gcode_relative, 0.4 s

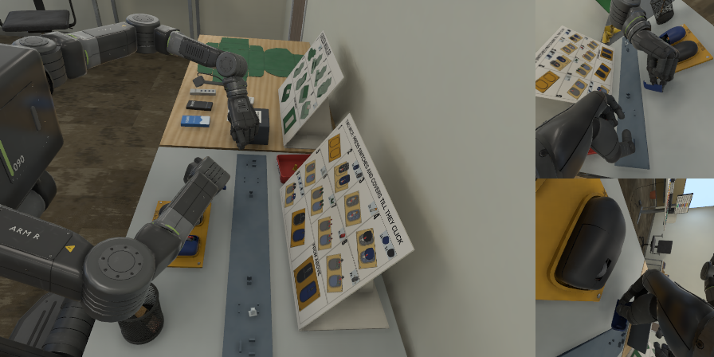R 431 158 829, 41 58 -70, -87 48 -11, 0, tips 15 39 125, 16 53 126, 7 44 67, -10 41 59, -22 40 53. L 496 270 892, -1 0 -100, -38 93 0, 11, tips 17 -28 106, 17 -65 108, 6 -44 74, -10 -40 66, -21 -40 59. Base. Camera 525 -576 1493, 6 76 -65, 100 -2 7

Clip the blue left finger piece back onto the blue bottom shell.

T1 G91 G1 X-1.2 Y1.5 Z-0.5 A1.5 B-1.1 C2.0 S0.0
T2 G91 G1 X0.0 Y0.0 Z0.0 A0.0 B0.0 C0.0 S11.0
